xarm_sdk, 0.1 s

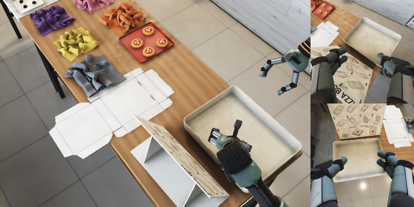R 571 -149 1158, 29 58 -76, 94 -34 10, 72, tips 0 -45 145, 12 44 146, -12 44 146. L 571 151 1159, 29 -58 -76, -94 -34 -10, 72, tips 0 45 146, 12 -44 147, -12 -44 147. Base. Camera 412 693 2133, 37 -43 -82, -78 -63 -3
right.set_servo_cartesian([571.2, -148.6, 1158.4, 172.8, -39.6, 74.8])
right.set_gripper_position(486)
right.move_thumb(0.0, -45.4, 145.3)
right.move_index(11.5, 43.7, 146.4)
right.move_middle(-11.5, 43.7, 146.4)
left.set_servo_cartesian([570.8, 150.6, 1158.5, -172.4, -40.0, -75.2])
left.set_gripper_position(485)
left.move_thumb(0.0, 45.0, 145.8)
left.move_index(11.5, -44.0, 146.7)
left.move_middle(-11.5, -44.0, 146.7)
base.move(0.0, 0.0, 0.0)

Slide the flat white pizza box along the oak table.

right.set_servo_cartesian([571.2, -149.2, 1158.3, 172.8, -39.7, 74.8])
right.set_gripper_position(488)
right.move_thumb(0.0, -45.8, 145.0)
right.move_index(11.5, 44.1, 146.5)
right.move_middle(-11.5, 44.1, 146.5)
left.set_servo_cartesian([570.9, 150.0, 1158.6, -172.4, -40.0, -75.2])
left.set_gripper_position(489)
left.move_thumb(0.0, 45.1, 145.7)
left.move_index(11.5, -44.6, 146.5)
left.move_middle(-11.5, -44.6, 146.5)
base.move(2.5, -51.1, 3.6)
